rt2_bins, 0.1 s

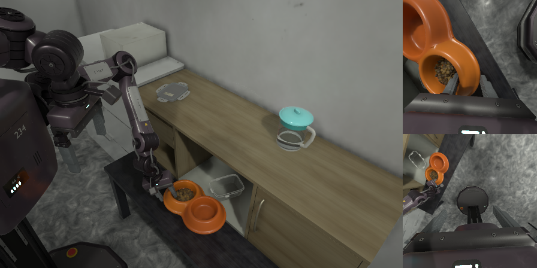R 307 21 1122, 0 0 -100, 0 -100 0, 110. L 366 323 601, 32 9 -94, -92 -23 -33, 48. Camera 621 -394 1537, -13 76 -63, 99 17 1

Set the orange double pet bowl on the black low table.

0 128 128 128 128 128 128 0 129 129 110 128 128 127 166
